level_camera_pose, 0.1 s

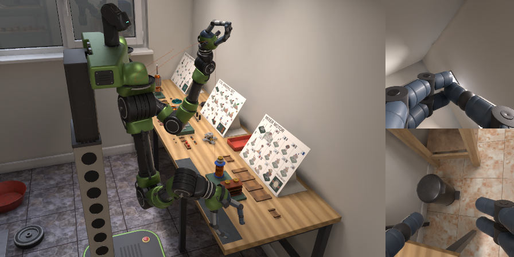R 158 798 809, 49 82 -29, -80 30 -51, 55, tips 0 -37 146, 12 36 147, -12 36 147. L 136 228 1303, 53 -64 -56, -69 -71 17, 0, tips 0 3 144, 12 -6 146, -12 -6 145. Base. Camera 1074, 1 47 88, 100 -3 0
R539700452549582471420530449055t500500500i500500500m500500500 L534557576553436444431429517000t500500500i500500500m500500500 B500500500

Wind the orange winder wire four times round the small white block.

R539700452549582471420531449055 L533551577552436444431430516000m500501500
